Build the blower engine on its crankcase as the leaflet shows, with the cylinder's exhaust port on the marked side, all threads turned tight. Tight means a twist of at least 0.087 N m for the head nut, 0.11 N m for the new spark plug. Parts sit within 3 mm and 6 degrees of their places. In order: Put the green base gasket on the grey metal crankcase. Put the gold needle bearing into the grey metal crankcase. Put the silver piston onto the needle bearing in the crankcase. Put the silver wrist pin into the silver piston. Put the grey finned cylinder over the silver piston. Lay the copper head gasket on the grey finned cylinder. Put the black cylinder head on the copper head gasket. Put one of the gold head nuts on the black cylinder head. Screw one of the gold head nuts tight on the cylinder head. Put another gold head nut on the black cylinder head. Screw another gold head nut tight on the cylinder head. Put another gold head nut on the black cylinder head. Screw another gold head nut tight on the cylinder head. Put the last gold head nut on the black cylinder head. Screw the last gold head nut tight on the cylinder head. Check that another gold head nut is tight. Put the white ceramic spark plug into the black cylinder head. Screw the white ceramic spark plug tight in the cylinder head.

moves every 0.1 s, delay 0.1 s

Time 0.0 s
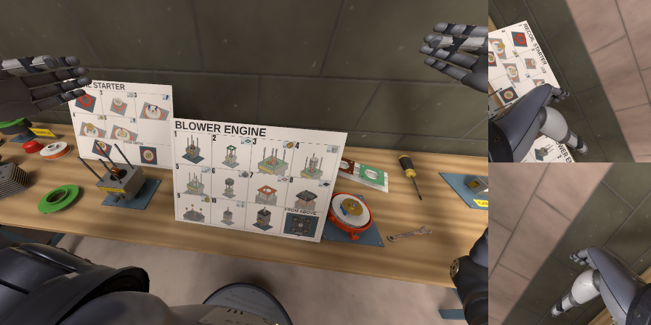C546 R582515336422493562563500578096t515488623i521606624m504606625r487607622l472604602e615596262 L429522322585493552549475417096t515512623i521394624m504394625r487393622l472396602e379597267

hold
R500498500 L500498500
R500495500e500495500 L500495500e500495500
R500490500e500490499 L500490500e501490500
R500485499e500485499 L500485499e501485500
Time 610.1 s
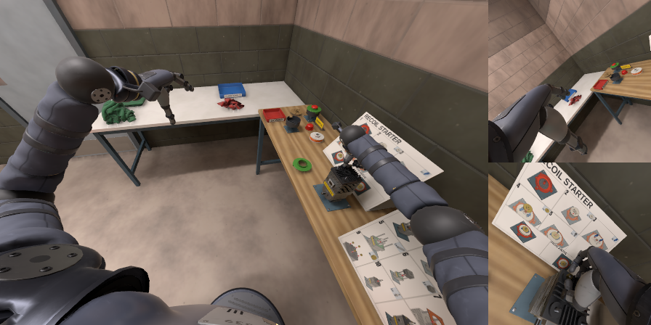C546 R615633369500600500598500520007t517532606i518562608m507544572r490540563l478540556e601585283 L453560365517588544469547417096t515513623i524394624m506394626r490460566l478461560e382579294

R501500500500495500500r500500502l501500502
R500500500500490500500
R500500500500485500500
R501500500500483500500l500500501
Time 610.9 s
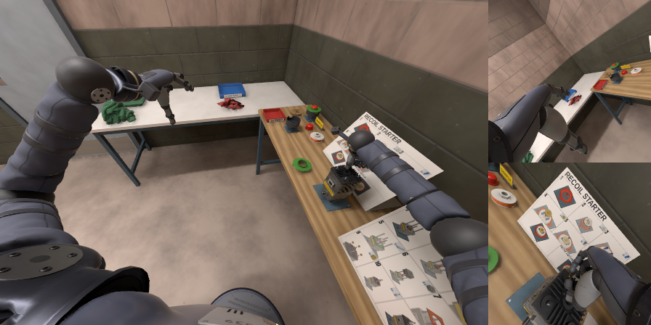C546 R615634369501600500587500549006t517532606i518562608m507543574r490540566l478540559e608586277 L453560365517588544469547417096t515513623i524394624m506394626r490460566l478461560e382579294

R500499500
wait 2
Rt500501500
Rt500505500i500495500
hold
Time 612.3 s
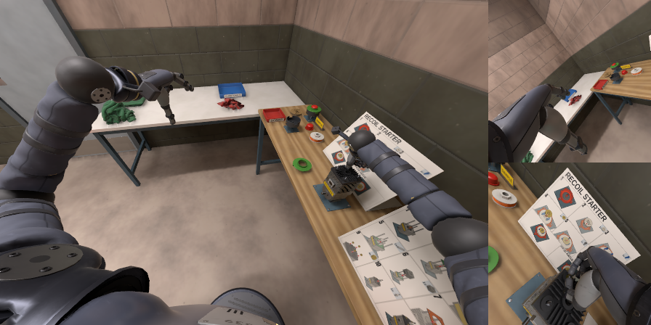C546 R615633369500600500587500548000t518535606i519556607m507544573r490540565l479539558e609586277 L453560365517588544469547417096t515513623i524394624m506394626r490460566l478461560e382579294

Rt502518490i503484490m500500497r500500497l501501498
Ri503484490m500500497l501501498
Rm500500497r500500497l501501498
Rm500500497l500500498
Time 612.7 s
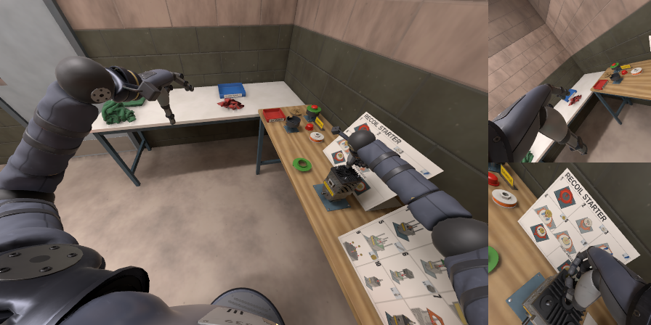C546 R615633369501600500587500548000t518535606i519556607m507544569r490540561l479540555e609586277 L453559365517588544469547417096t515513623i524394624m506394626r490460566l478461560e382579294

R500501500500501501500m500500497r500501497l500500498
R500501500500503501500
R500501500500505500500m500500497r500501498l500501498
R500501500500506500500
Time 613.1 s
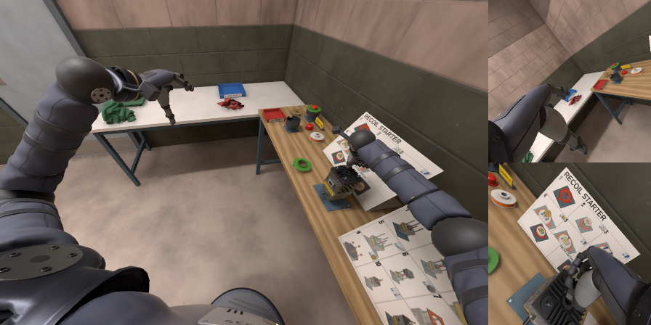C546 R615633369500600500588500547000t517535606i519556607m507544565r490540558l479540553e608586277 L453560365517588544469547417096t515513623i524394624m506394626r490460566l478461560e382579294

R500501500500506500500
R500501500500507500500m500501499r500501499l500501499
R500501500500507500500
R500501500499507500500
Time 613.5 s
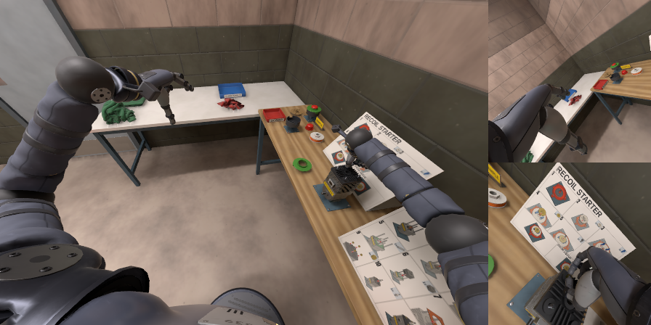C546 R615633369500600500593500538000t517535606i519556607m507544563r490541557l479541551e606586279 L453560365517588544469547417096t515513623i524394624m506394626r490460566l478461560e382579294

R500501500499507500500r499501499
R500501500500507500500
R500501500500507500500
R500501500500507500500
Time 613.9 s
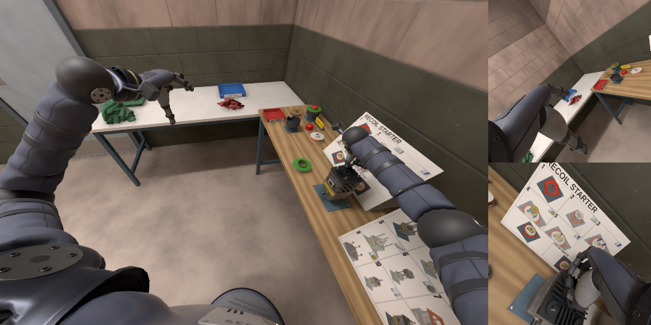C546 R615633369500600500596500528000t516535606i519556608m507545563r490542556l478542551e604585281 L453560365517588544469547417096t515513623i524394624m506394626r490460566l478461560e382579294

R500501500500507500500
R500501500500507501500
R500501500500507501500
R500501500500507500500
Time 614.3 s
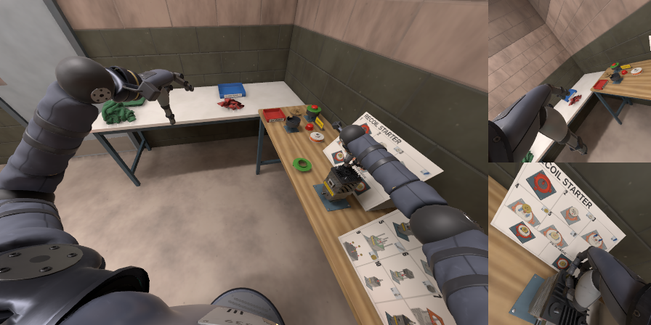C546 R615633369500600500598500518000t516535606i519556608m507545563r490542556l478542551e601585284 L453560365517588544469547417096t515513623i524394624m506394626r490460566l478461560e382579294

R500501500500507500500
R500501500500507500500
R500501500500506500500
R500501500500507500500
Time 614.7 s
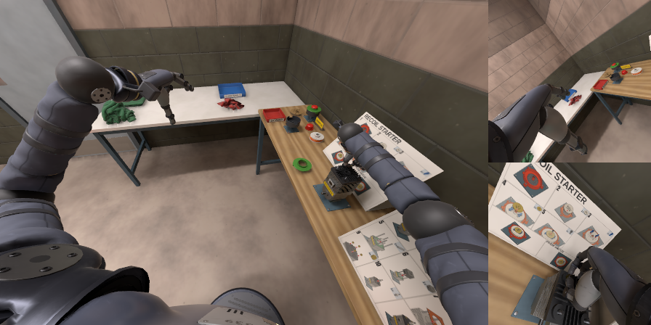C546 R615633369500600500600500507000t516535606i519556608m507545563r490542556l478542551e598584286 L453560365517588544469547417096t515513623i524394624m506394626r490460566l478461560e382579294

R500500500500507500500
R500500500500507500500
R500501500500505500500
hold
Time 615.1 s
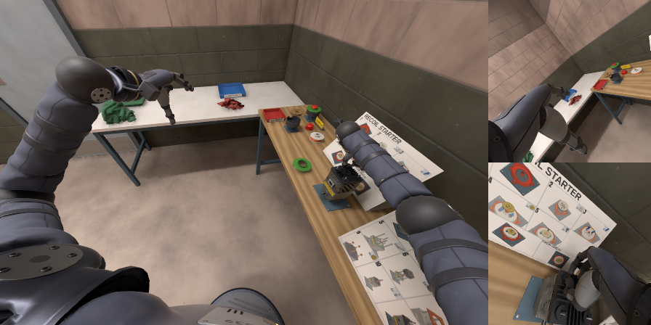C546 R615633369501600500600499497000t516535606i519556608m507545563r490542556l478542551e594583288 L453560365517588544469547417096t515513623i524394624m506394626r490460566l478461560e382579294

Rt505517489r500501500
hold
Rt505517490
Rt502508496i501492496
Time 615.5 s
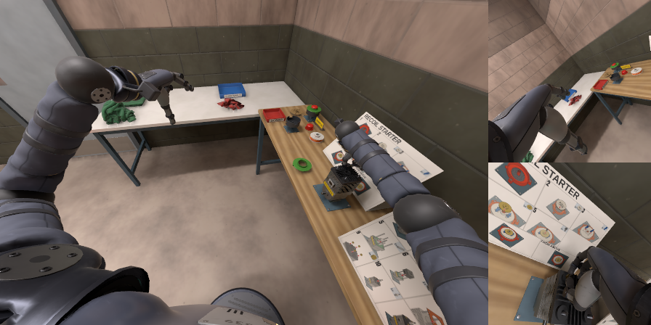C546 R615633369501600500600499496000t516535606i519556608m507545563r490543556l478542551e594583289 L453559365517588544469547417096t515513623i524394624m506394626r490460566l478461560e382579294

Rt499500500i500500501r500499500
Rt500498500i500502500
Rt500497501i500503500
Rt500496500i500504499
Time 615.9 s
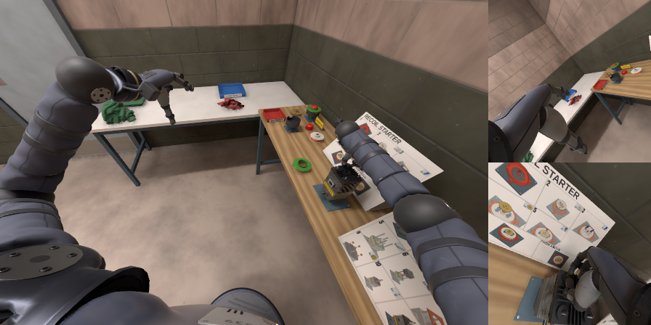C546 R615633369501600500600499496001t516534606i519556608m507545563r490542556l478542551e594583289 L453560365517588544469547417096t515513623i524394624m506394626r490460566l478461560e382579294

Ri500503500
R500499499t500499500i499503500m500499503r500499502l500499501
Rt501501500i499502500m500499506r500497503l501497503
Rm500500507r500499506l501498505
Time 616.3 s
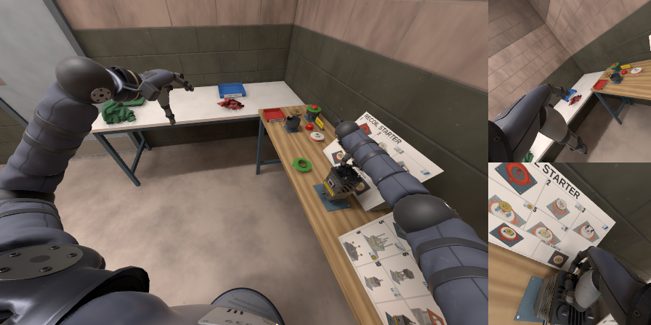C546 R615633368500600500600500496007t516530607i519560608m507544563r490542557l478542551e594583288 L453560365517588544469547417096t515513623i524394624m506394626r490460566l478461560e382579294

Rm500500506l500499503
Rt501500500m499500506r500500504l500500502
Rm500499504r500500502l500500502
Rm500500502r500500502
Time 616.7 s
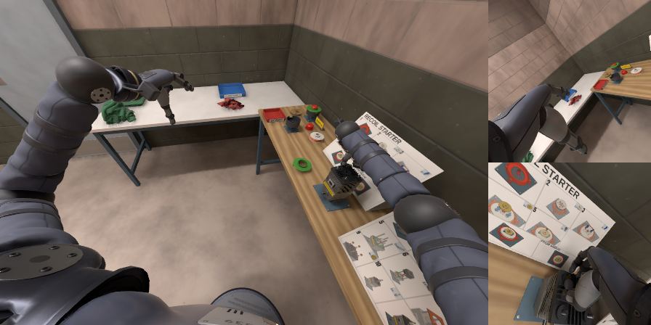C546 R615633368500600500600500496006t517532607i518562608m507544571r490540562l478539555e594583288 L453560365517588544469547417096t515513623i524394624m506394626r490460566l478461560e382579294

R500500500500498501500m500500501r500500502
R500500501500493501500r500500502l500500502
R501500500500488500500r500500502
R500500500500483500500
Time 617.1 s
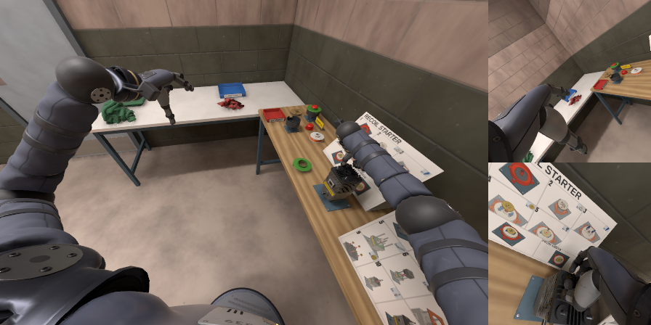C546 R615633369500600500600500500006t517531607i518562608m506543574r490540565l478539557e595583287 L453560365517588544469547417096t515513623i524394624m506394626r490460566l478461560e382579294

R501500500500479500500l501500501e521503484
R501500500500477500500
R500500500500476500500
R500500500500476500500
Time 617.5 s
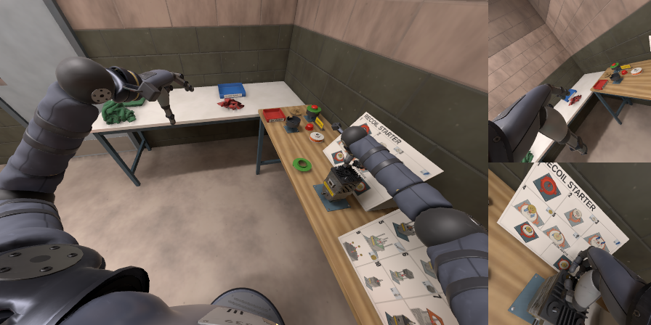C546 R615634369500600500595500530006t517531607i518562608m506543574r490540566l479539559e604585281 L453560365517588544469547417096t515513623i524394624m506394626r490460566l478461560e382579293

R500500501500475500500
R501500501500475501500
R501500500500476501500
R501500500501476500500e515497487
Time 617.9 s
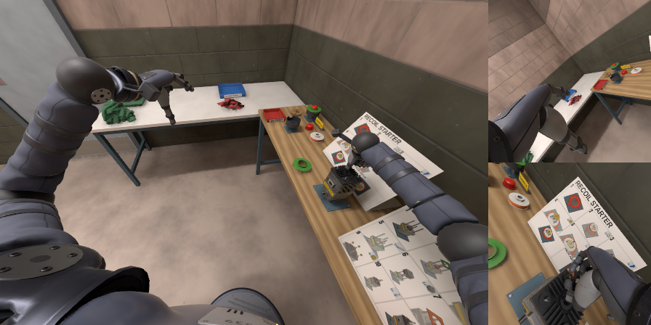C546 R615634369500600499577500563006t517531607i518562608m506543574r490540566l479539559e611586274 L453560365517588544469547417096t515513623i524394624m506394626r490460566l478461560e382579293

R500500500501477500500
R500499500500480501500
R501500501500485501500
R501500501500489500500
